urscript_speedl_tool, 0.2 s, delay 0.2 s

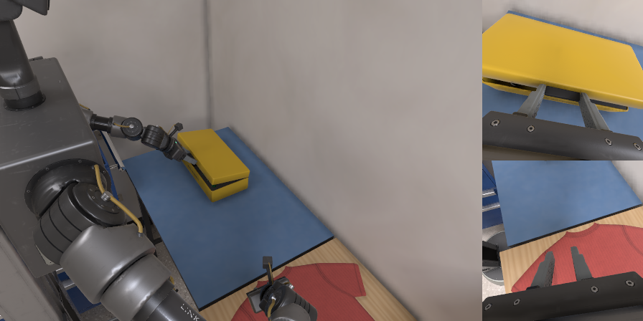R 90 917 518, -9 79 61, 92 -17 36, 30. L -186 947 1127, 58 74 35, 52 0 -86, 60. Base. Camera 1072, 2 65 76, 100 -3 0

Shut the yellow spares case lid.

speedl(in_tool([0.000, 0.000, 0.000, 0.00, 0.00, 0.00]), a=5) # right
rq_move(185) # right
speedl(in_tool([-0.008, -0.003, 0.008, 0.00, 0.00, 0.00]), a=5) # left
rq_move(126) # left
set_base([0.000, 0.000, 0.00])
